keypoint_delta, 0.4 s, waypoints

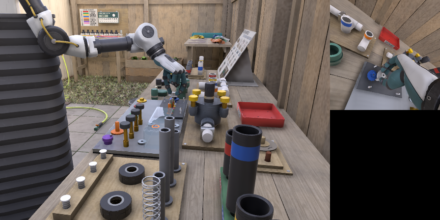R 34 254 940, 0 100 0, 94 0 -35, 15, tips 15 32 124, 24 63 125, 6 62 124, -9 41 60, -21 40 55. Base. Camera 326, 0 33 94, 100 0 0

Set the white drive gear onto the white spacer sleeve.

R499505501514500494487500504t500503499i499497499m500500499r500500500l500500500 B500500500
